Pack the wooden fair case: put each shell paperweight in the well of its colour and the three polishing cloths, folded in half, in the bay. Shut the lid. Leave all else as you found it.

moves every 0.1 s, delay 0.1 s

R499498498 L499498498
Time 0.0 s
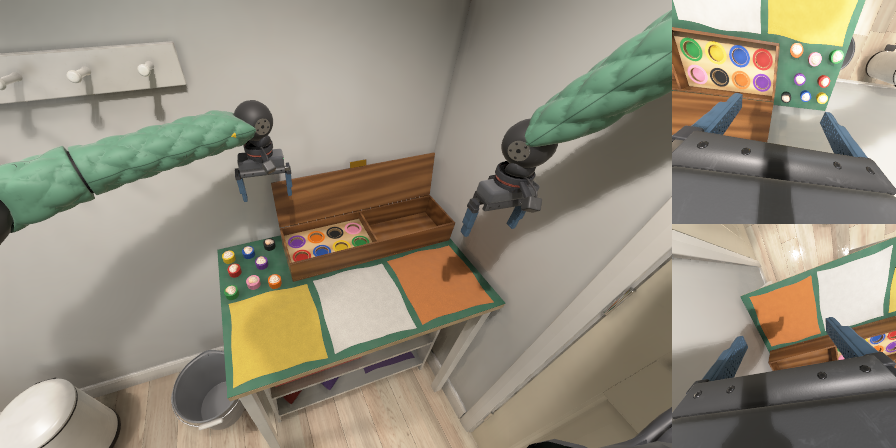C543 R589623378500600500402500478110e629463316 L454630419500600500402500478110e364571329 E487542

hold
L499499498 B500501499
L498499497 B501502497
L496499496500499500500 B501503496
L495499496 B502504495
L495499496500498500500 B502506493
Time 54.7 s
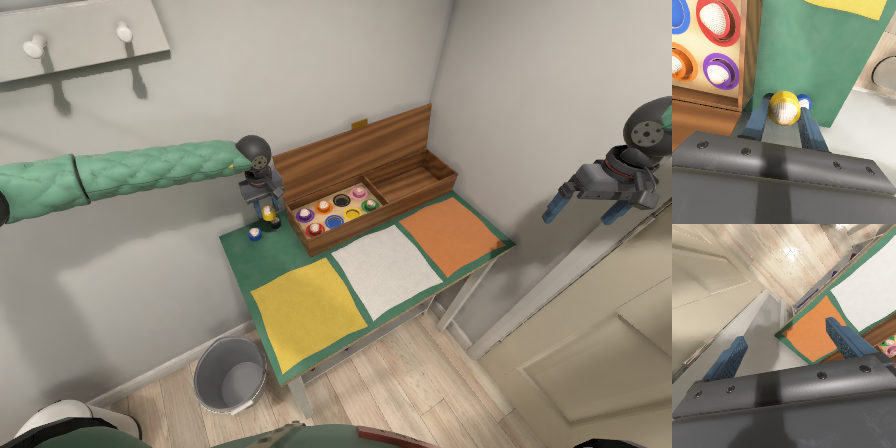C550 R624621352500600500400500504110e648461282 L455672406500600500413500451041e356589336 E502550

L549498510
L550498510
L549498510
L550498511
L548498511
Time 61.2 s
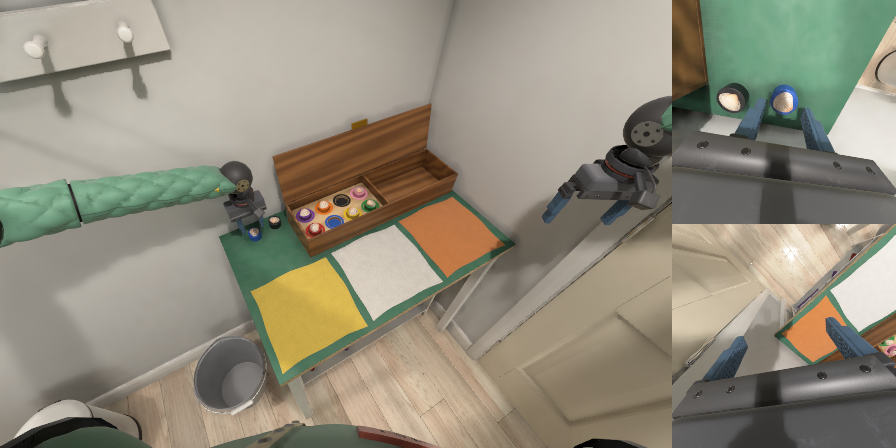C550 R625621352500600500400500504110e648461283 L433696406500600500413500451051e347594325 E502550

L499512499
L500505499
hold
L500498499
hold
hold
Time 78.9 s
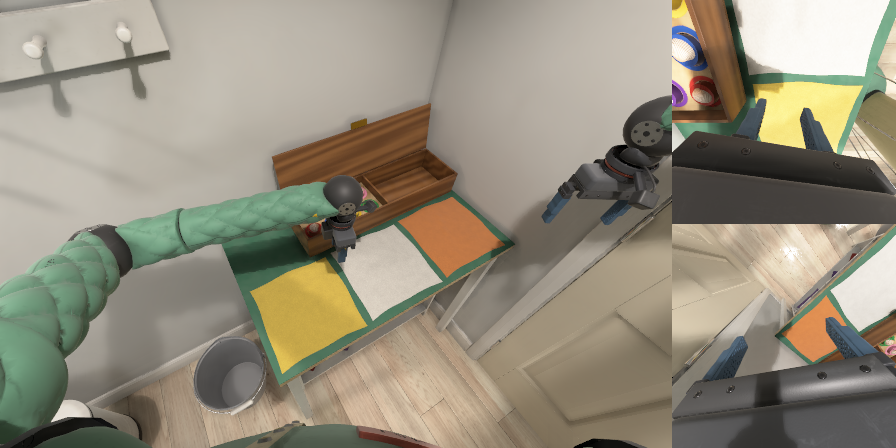C550 R624621352500600500400500504110e647461283 L502673366497600500532501405049e381628332 E502550

L499501478500487498500
L499500483500491498500
L499500488500494499500
L499500494500497500500
hold
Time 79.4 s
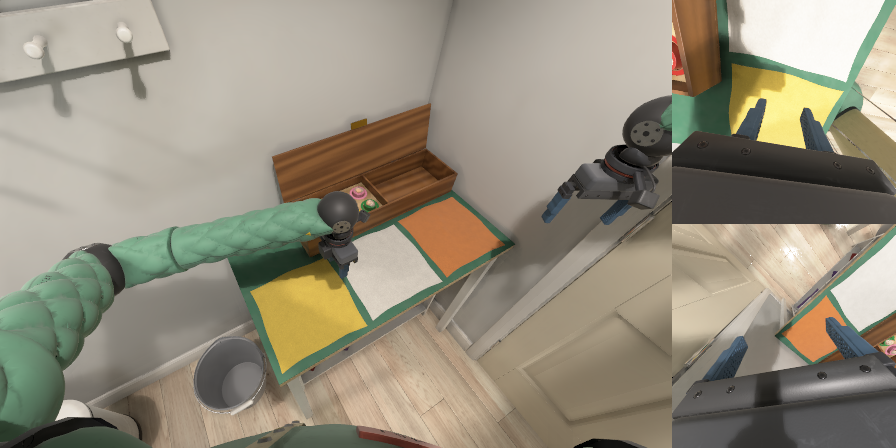C550 R624621352500600500400500504110e647461283 L502674357500600500549500413049e380632328 E502550

L499499499
hold
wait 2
R500498498500501500500
R502498497e507508501
R504497496500502500500e509509498
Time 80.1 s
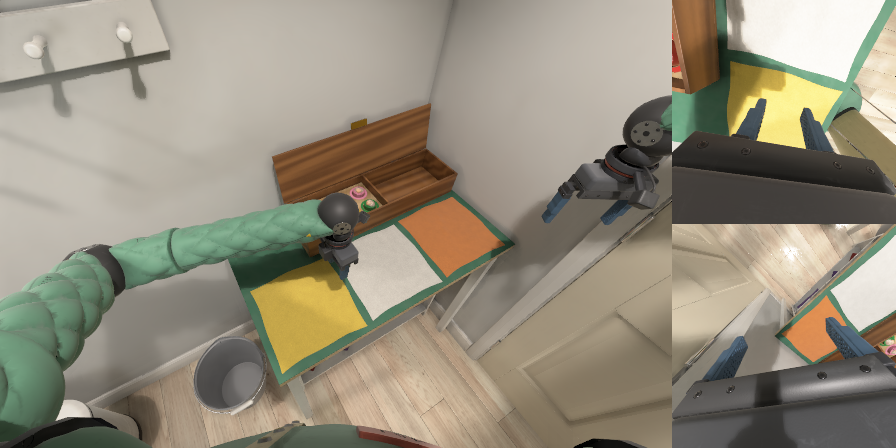C550 R625621352500600500400500505110e648461282 L502675357500600500549500413049e380632328 E502550

R506497495500503500500e510509497
R507497494500504500500e512509496
R508497492500504500500e514510494
R509497491500505500500e515511492
R509497491500506500500e516513490
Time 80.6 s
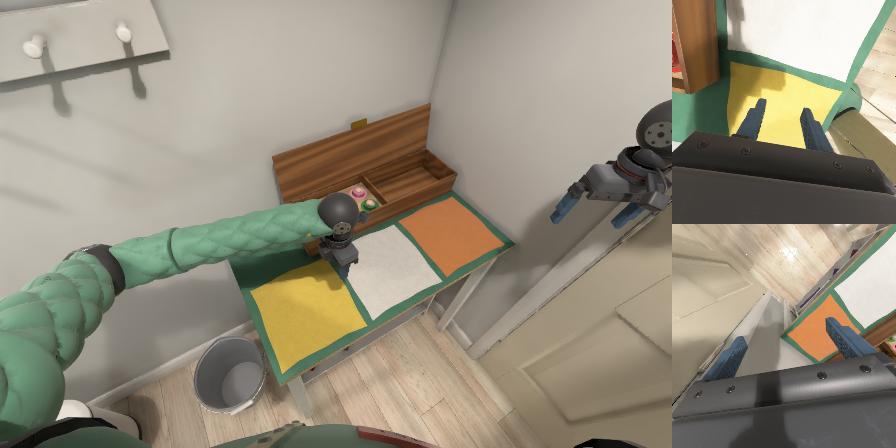C550 R629620349499600499401499511110e654464275 L502674357500600500549500413049e380632328 E502550

R510498491499506500500e518515489
R512498489499506500500e520517486
R512499488499507500500e522518484
R511500488499508501500e522520483
R511501487499508501500e522522483
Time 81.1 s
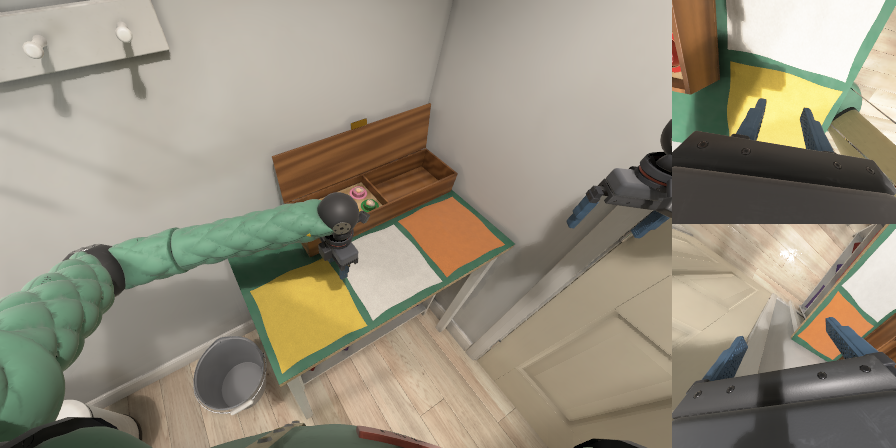C550 R635620345498600498403499523110e664470264 L502674357500600500549500413049e380632328 E502550

R511502487499508500500e524525481
R510503487499509500500e523527482
R509506486499509501500e523529481
R508507486499509501500e524532481
R506508487498509501500e524535482
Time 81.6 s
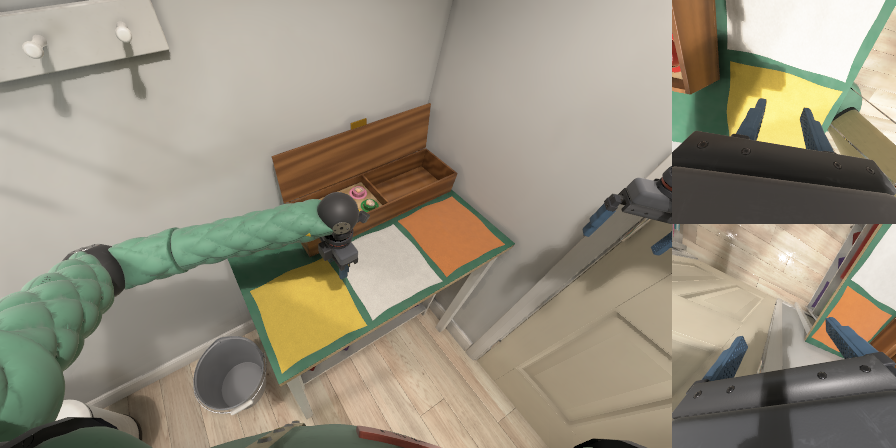C550 R641623338496600497408497539110e676483250 L501674357500600500549500413049e379632328 E502550

R505509487498509501500e523539482
R503511488498509501500e522541483
R500511489499509501500e521544484
R498513490498509500500e521547486
R496514492498509501500e519550488
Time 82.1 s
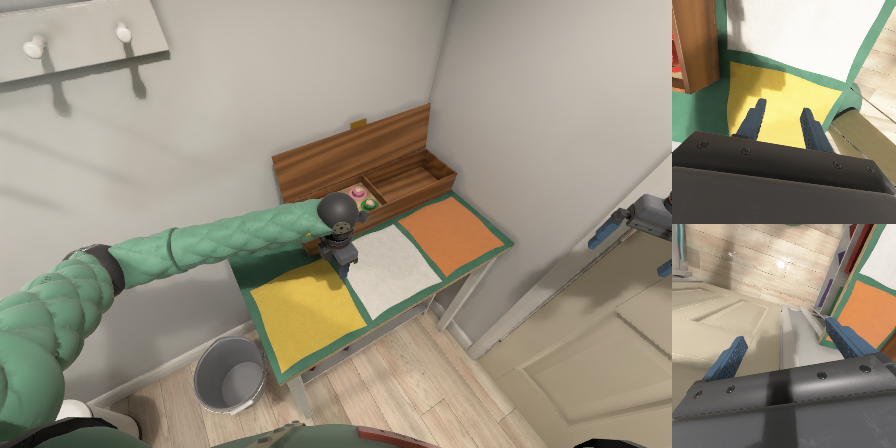C550 R643629332493600495416496555110e686502238 L501674357500600500549500413049e379632328 E502550

R494515494498508501500e518554489
R491515495498508501500e516557492
R489515497498507500500e514557495
R486516499499507500500e512559497
R483515501499507500500e510561499
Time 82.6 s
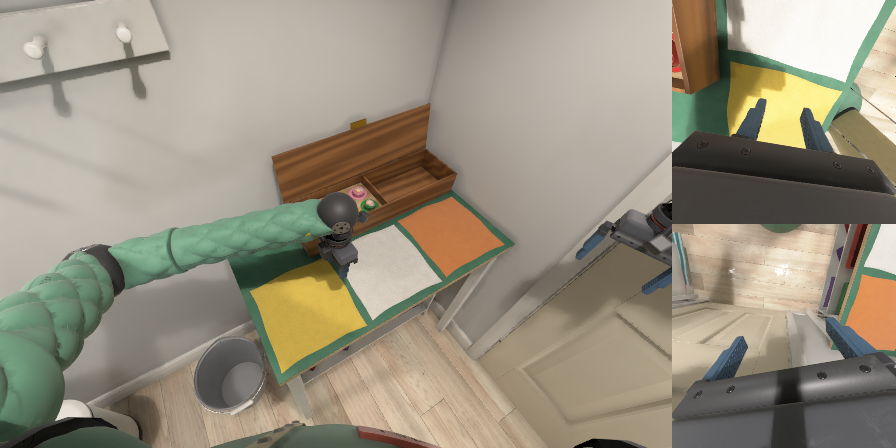C550 R639638330490599492425498567110e693527233 L501674358500600500549500413049e379632328 E502550

R482514503499506500500e508560501
R480514505499506500500e505560506
R479512507499506500500e502558510
R477511508499505499500e500560513
R476510509499505499500e498556514
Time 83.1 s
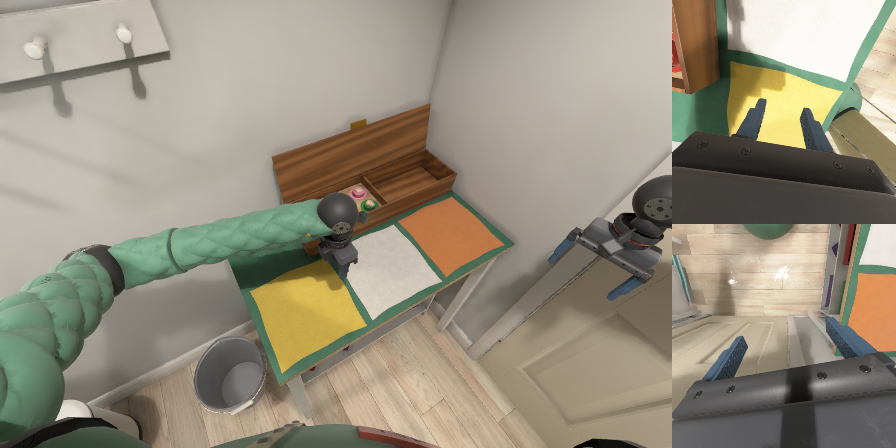C550 R629646334489599491434499575110e695553235 L501674358500600500549500413049e379632328 E502550

R474508512500505499500
R474507512500504499500
R474505512500503499500e492545522
R473503513501503498500e491542523
R473501514501504498500e489540525
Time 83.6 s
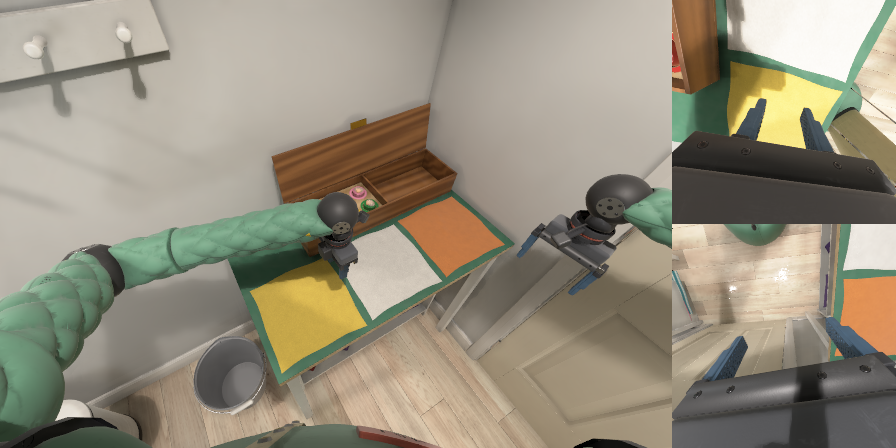C550 R616651341490599492440501580110e692577245 L501674357500600500549500413049e379632328 E502550

R473501513501504498500e488538525
R474499513501503498500e488534525
R475498512501502498500e487531526
R475497513502502498500e486528527
R476496513502502498500e486525526
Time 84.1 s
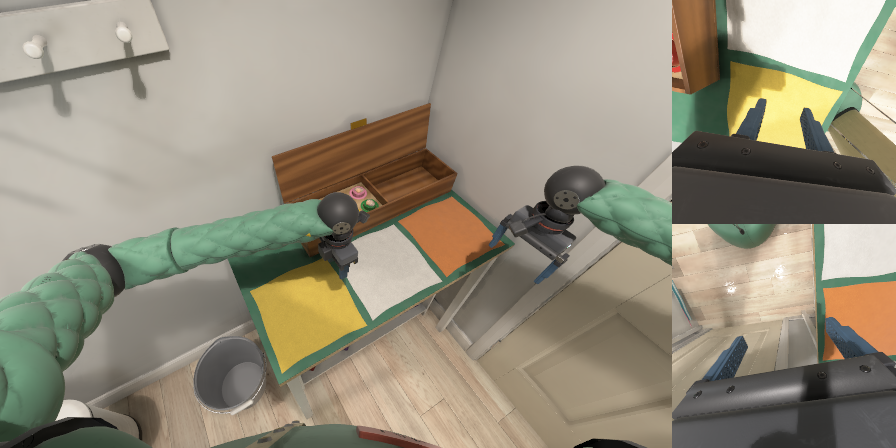C550 R602651348494600494445502583110e686592257 L501674357500600500549500413049e379632328 E502550

R477495512502502498500e486523525
R479495510502502498500e486520524
R480495509502502498500e487518522
R481494508502502498500e487516521
R483494507e488513520
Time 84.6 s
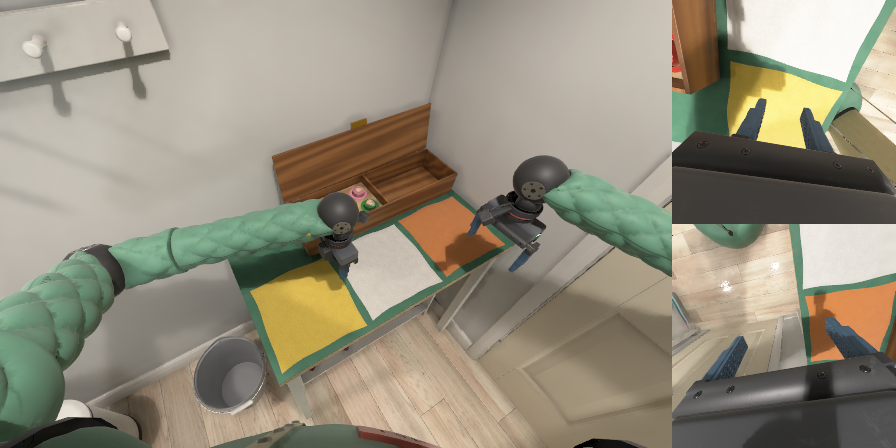C550 R591650355497600497448501586110e680601268 L501674357500600500549500413049e380632328 E502550

R485495506501501498500
R488495506502501498500
R489495504
R492496503501501500500
R493497502
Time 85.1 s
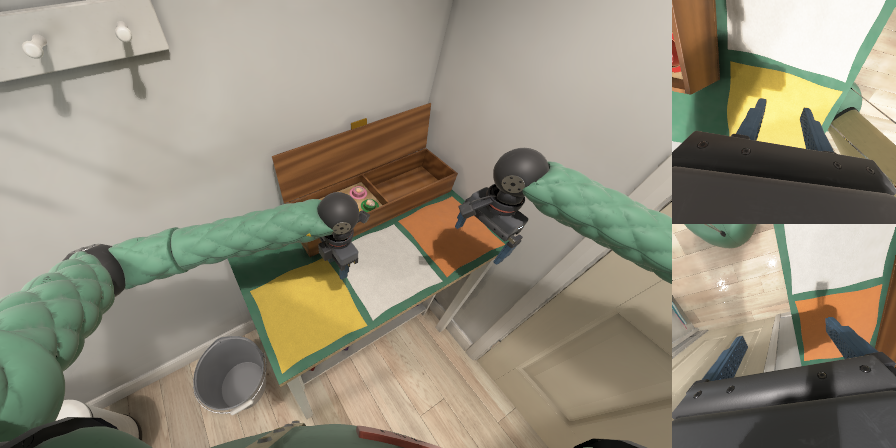C550 R584648358499600499450500587110e677606274 L502674357500600500549500413049e380632328 E502550

hold
R498498499500500499500
R499498499
hold
hold
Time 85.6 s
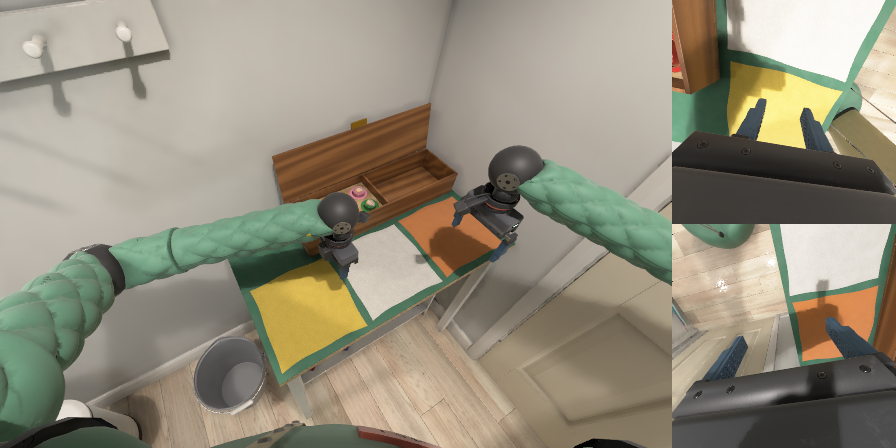C550 R583647359500600500450500587110e676606275 L502674357500600500549500413049e380632328 E502550

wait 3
R498497498
hold
R498498498
hold
hold
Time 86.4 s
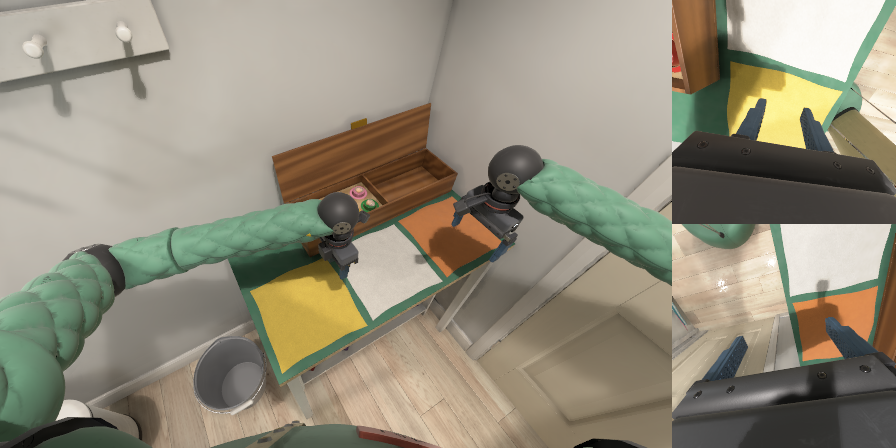C550 R583647359500600500450500587110e676606275 L502674357500600500549500413049e380632328 E502550

R497503503500500500460 L501501500500500500496
R494509508500500500460 L503504501
R489517514501500500460 L505507502
R485523519501500500460 L507509503
R483529524500500500474 L509512504
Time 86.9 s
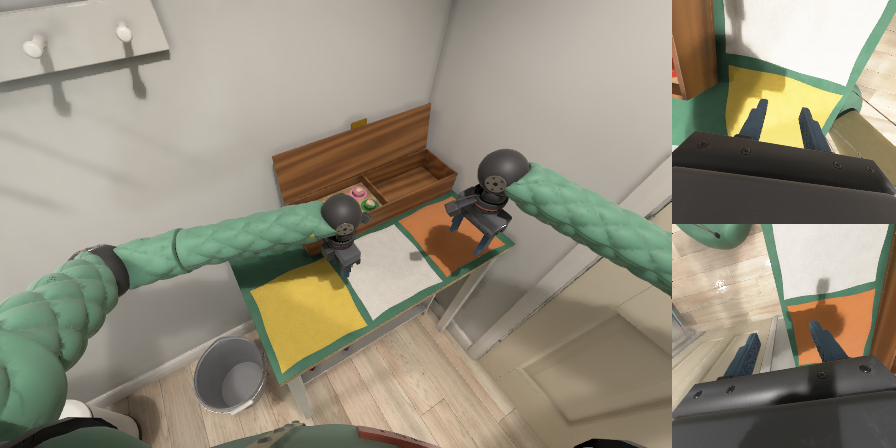C550 R579654365500600500450500587070e671612280 L504678358500600500549500413045e382633328 E502550

R482534527e475523523 L511514505
R481535528e474522523 L511514505
R481533528e473522522 L510513504
R481533527e472522522 L509513503
R480534527e471521521 L509513503
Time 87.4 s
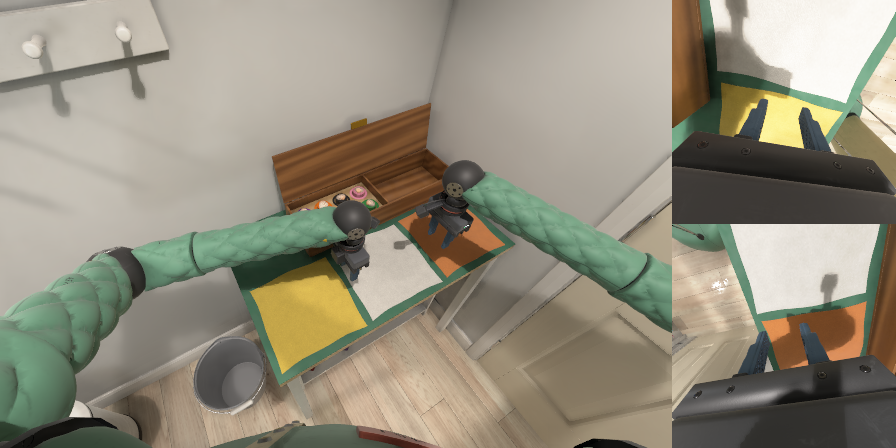C550 R569674380500600499450501587044e658624291 L510686361499600500549500413045e389637329 E502550

R483532523e473518518 L508512503
R486532519 L507513503
R492530512 L505517502
R495529506 L505520502
R497528502 L503519500
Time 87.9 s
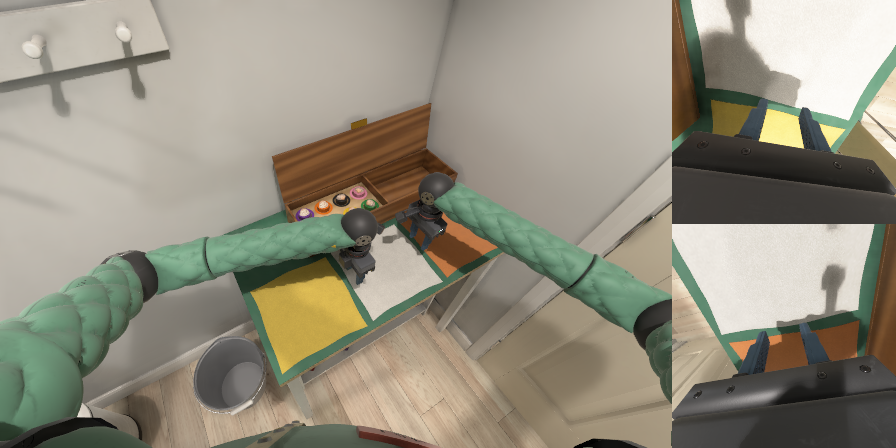C550 R563693389500600499450500587044e648632295 L514695363500600500549500413045e393640328 E502550

R499525500 L500517499
R499517499 L499512500
R499512499 L499509500
R499507500 L499506499
R499505500 L499505498
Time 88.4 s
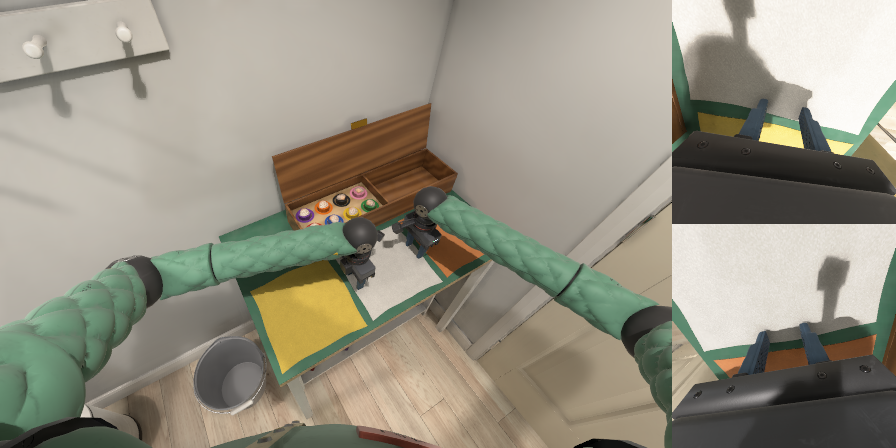C550 R563703390500600500450500587044e645636294 L514703363500600500549500413045e394642326 E502550

R499502499 L499503499
hold
hold
R500501499500500500492 L499502499500500499492
hold
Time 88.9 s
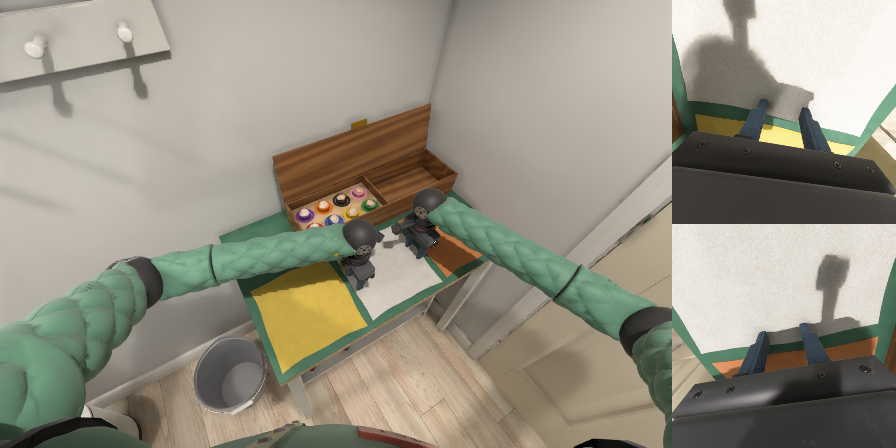C550 R563703390500600500450500587044e645636295 L515703364500600500549500413045e394642327 E502550

L499502499500500500500
L499502499500500500492
R499501499500500500492
L499502499500500500492
R499501499500500500492
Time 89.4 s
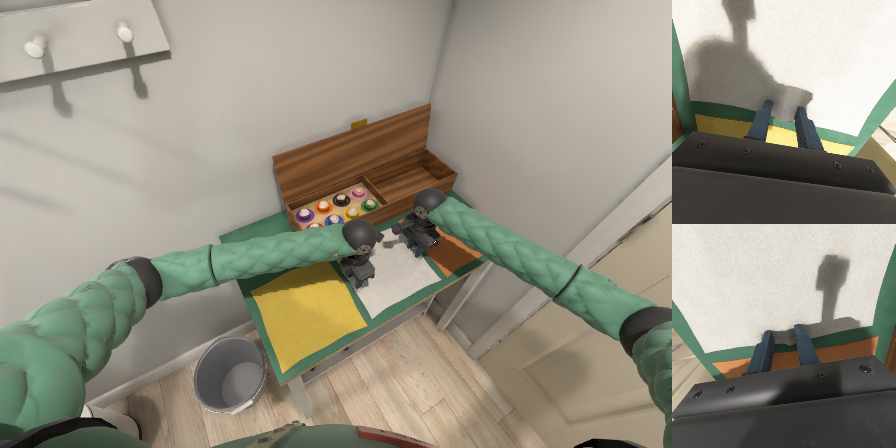C550 R563703390500600500450500587029e645636295 L515703364500600500549500413025e394642327 E502550

L499502499500500500492
R500501499500500500492
L499502499500500500492
R500501499501500500494
L499502499500500500496
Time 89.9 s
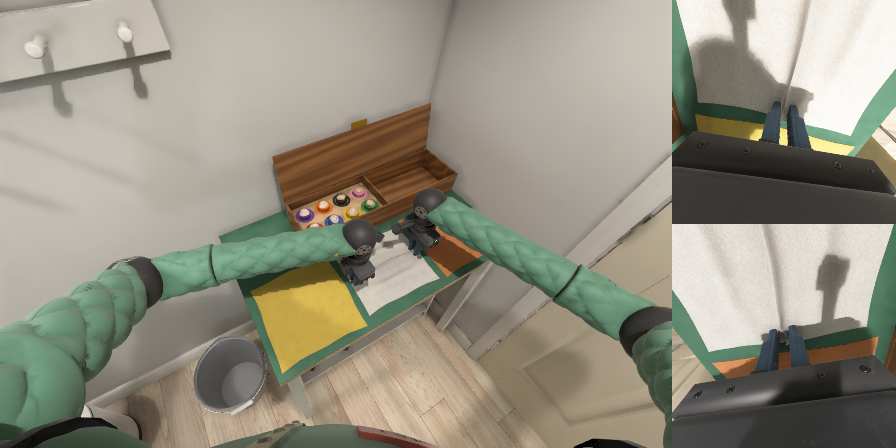C550 R563703390500600500450499587009e645636295 L515703364500600500549500413011e394642327 E502550

R500501499500500500497
L499502499500500500497
R500501499500501500497
hold
hold
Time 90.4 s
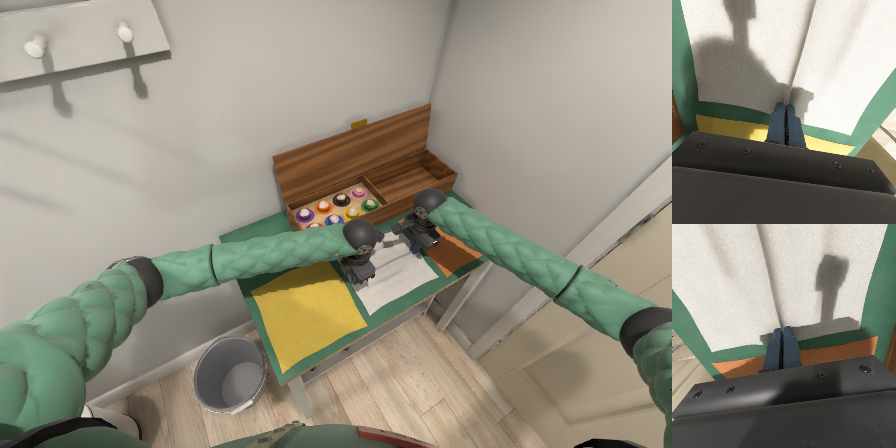C550 R563703390499600500451499587002e645636294 L515703364500600500549500413002e395642327 E502550

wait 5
R500496499e499497506 L499497498
R500490499500500499500 L499491498
R499482499 L499483499
R499477498 L499477499
R499473499 L498473498
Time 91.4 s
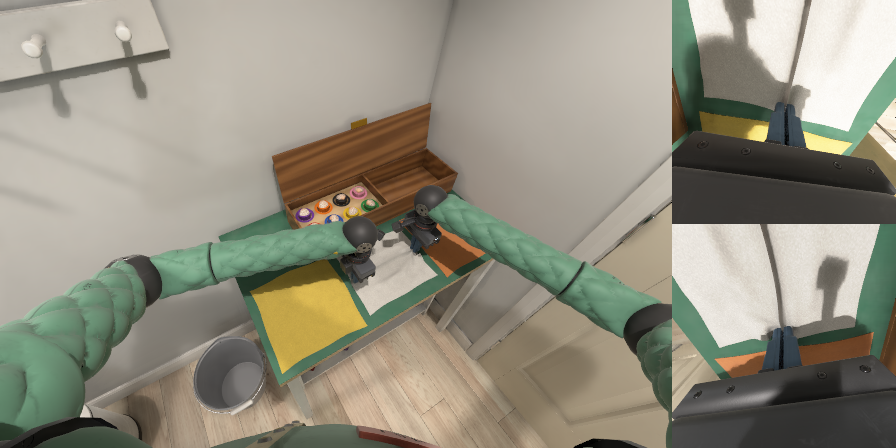C550 R563698389500600500451500587002e647633295 L515698363500600500549500413002e393640328 E502550

R499471499 L499471498
R500471499 L499471499
R500471499 L499471500
R500471500 L499471500e503495506
R500471500 L500471500e503495506
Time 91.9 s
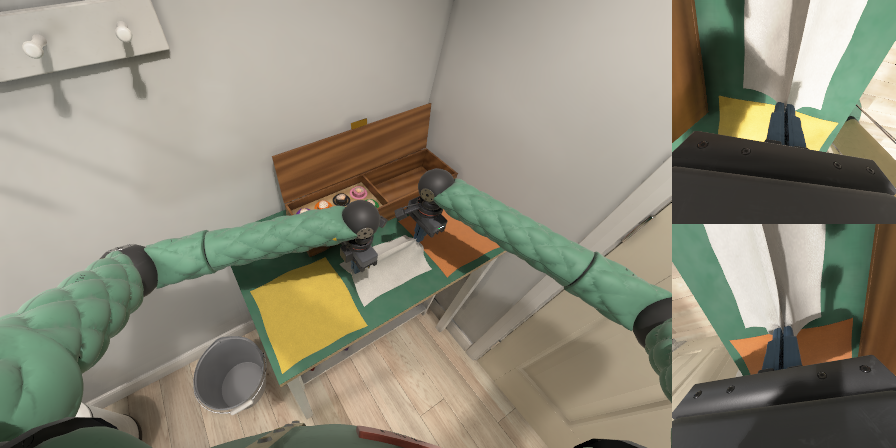C550 R563683390500600501451500587002e649629297 L514683363500600500549500413002e393636331 E502550

R500471501 L500472500
R501471503 L501472502
R501471504e500490512 L502472503
R502472505e500489512 L503472505
R504472507 L503473506e505480517
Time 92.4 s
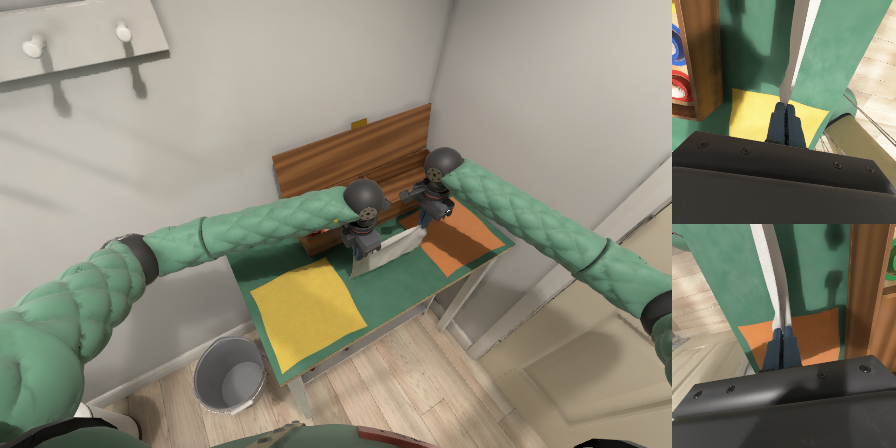C550 R564668391500600501451500587002e651624301 L516668365500600500549500413002e395631336 E502550

R504473508 L504473507e503472522
R504474508 L504474507e504475520
R503477507 L503477506e504477517
R503481505500500500500 L502482505e503478515
R502486504 L501486504e502481512
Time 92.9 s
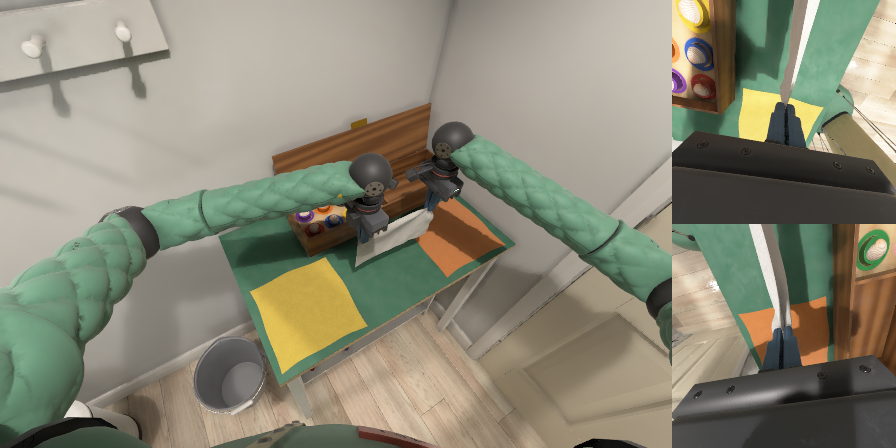C550 R566655396500600500451500587002e652619304 L518655368500600500549500413002e396618346 E502550

L500493501e502490507
hold
hold
R499498499 L499498499
hold
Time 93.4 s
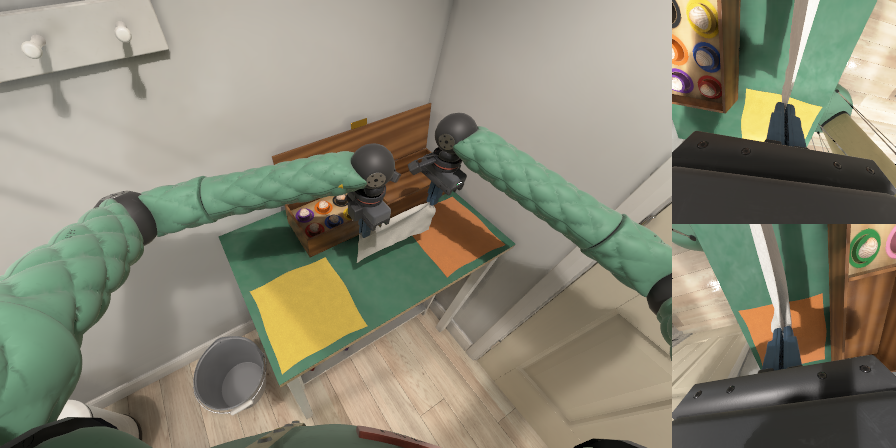C550 R567653396500600500451500587002e652618305 L519653369500600500549500413002e396615347 E502550

hold
hold
hold
hold
R502497503 L502498502
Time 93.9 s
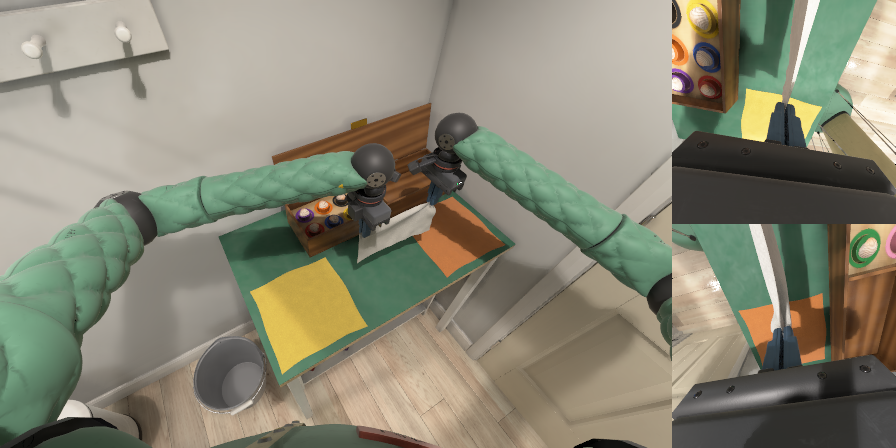C550 R567653396500600500451500587002e652618305 L519653369500600500549500413002e396615347 E502550

R506496507501500500500 L506497506
R511496512 L510496511501500500500
R515496515502500501500 L514495515502500501500
R518494520 L519495520
R522493524502500501500 L522494523502500501500
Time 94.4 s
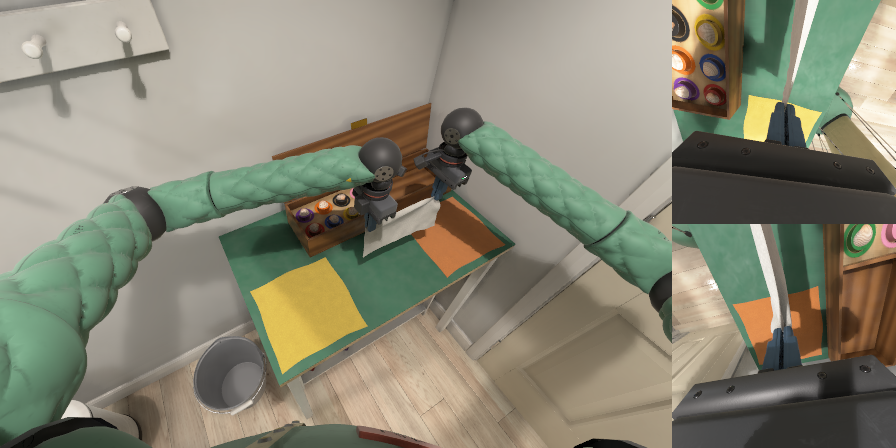C550 R573652403499600502451498587002e653616305 L524652375499600501549502413002e404613351 E502550

R526492529503500501500 L526492529503500501500
R529492532503500501500 L529491533503500501500
R530491536504500501500 L530491536503500501500
R528491538504500501500 L528491538504500501500
R524492541504500501500e488491521 L524493541504500502500
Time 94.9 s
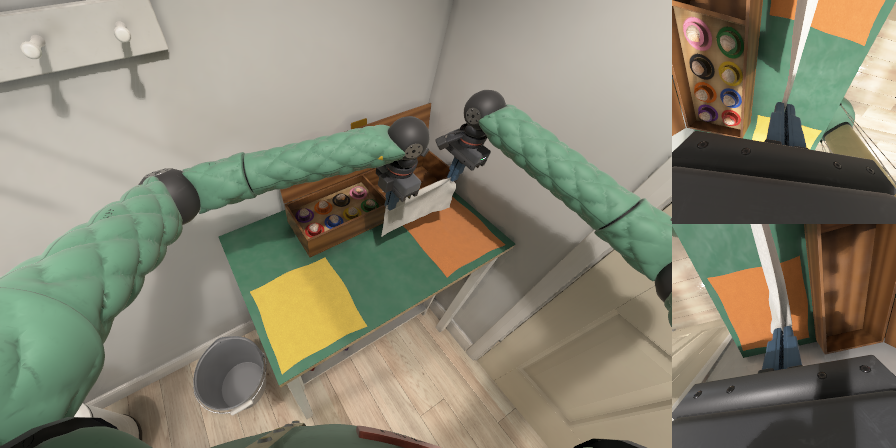C550 R588649420496600506451493587002e652612309 L540649393497600505549506413002e422606358 E502550

R518492545504500501500e483491526 L518493545505500502500
R509494547506500502500e477495528 L509495547506500502500
R502495550507500503500e472497529 L502495550507500503500
R495496549508500503500e468498531 L494497550508500504500
R489497548508501503500e465498532 L488498549508500504500
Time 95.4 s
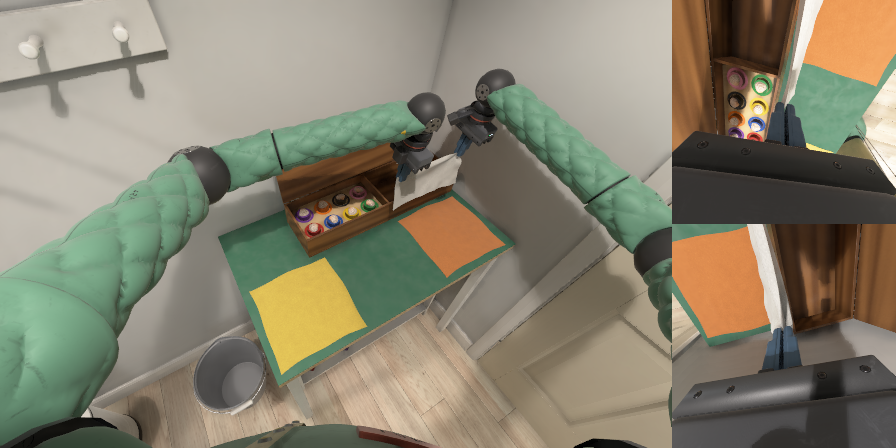C551 R595647446491599514451483585002e642608321 L547647419491599514549517414002e434596363 E502550

R486498546508501503500e463498532 L486498547507500503500
R486499544507500503500e462496531 L486499544507500503500
R486501538507500503500e464496528 L487502538507500503500
R486503533506500503500 L486503533506500503500
R487506528506500502500 L486507528505500503500
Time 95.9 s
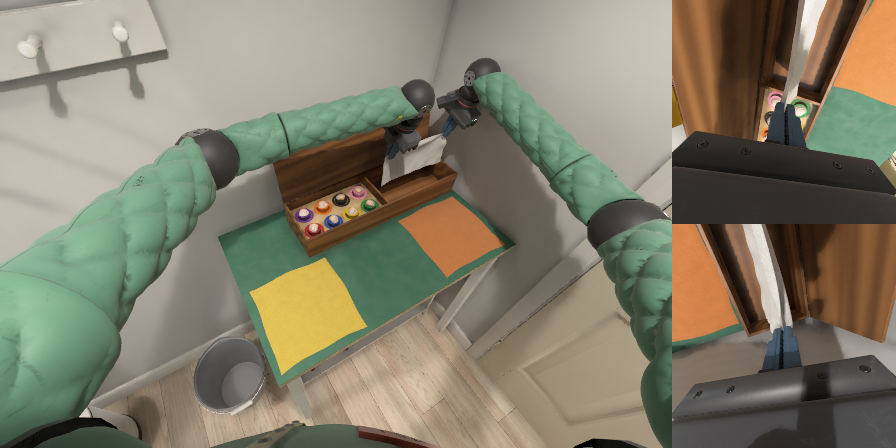C551 R589648470485596526453470583002e627606333 L541648443485596525547529417002e438590364 E502550

R487510523505500502500 L486511524505500502500
R488514518505500502500 L488514519504500502500
R490515515504501501500 L489516515504500502500
R493516510 L492517510
R494516505501500500500 L494517505
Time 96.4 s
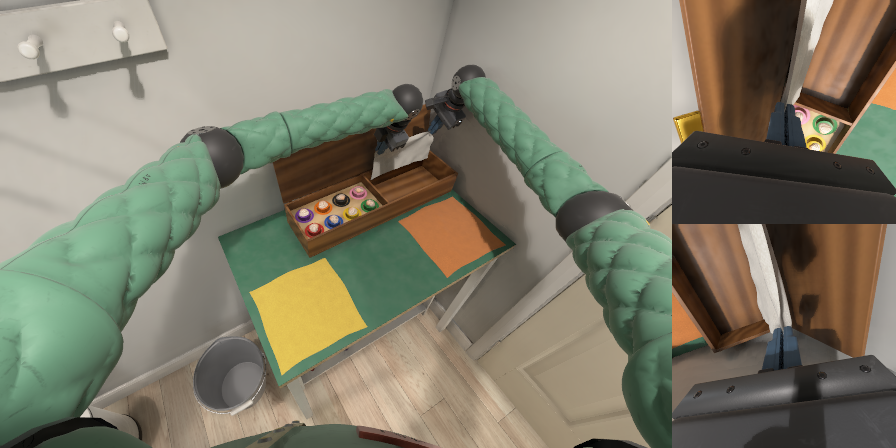C551 R583655482482593532454463581002e617608338 L535656454482593532546537419002e441592364 E502550

R496516503 L496517502
R498516502 L497517502
R498516501 L497517501
R498516500 L497516501
R498513500 L497514501
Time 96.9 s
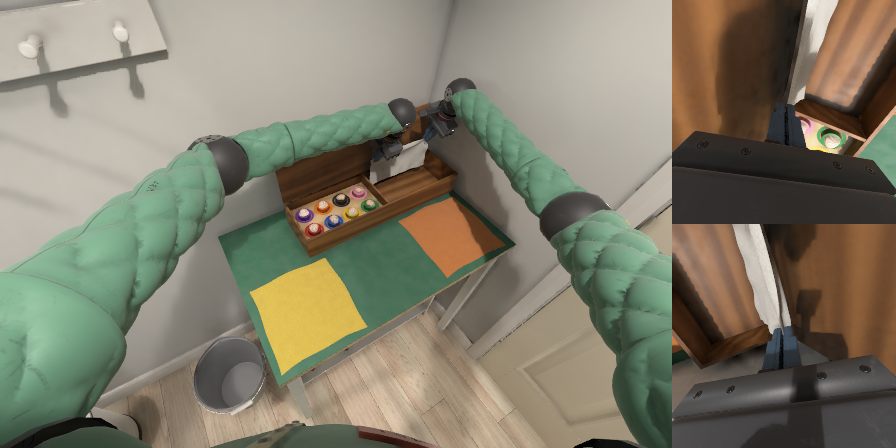C551 R582666484482593532454463581002e613611339 L534666456482593532546537419002e443596362 E502550

R498509501 L498510500
R498504500 L499505499
hold
hold
hold
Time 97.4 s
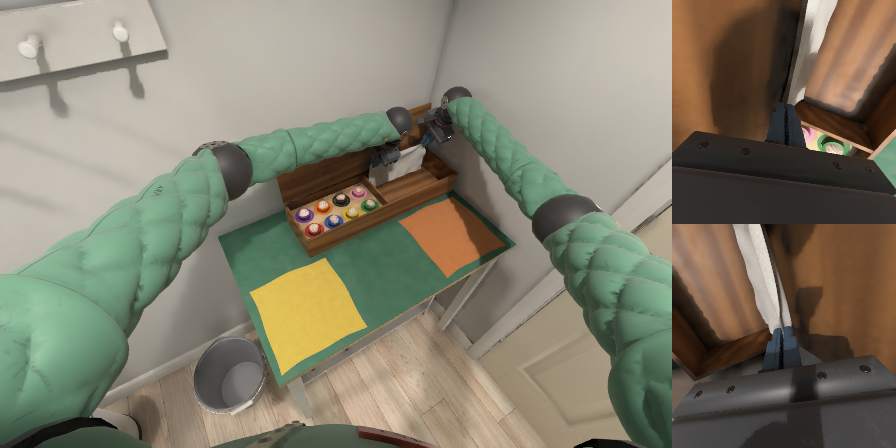C551 R581670484482593533454463581002e611612339 L533670457482593532546537419002e443597362 E502550

hold
hold
hold
hold
L499498498
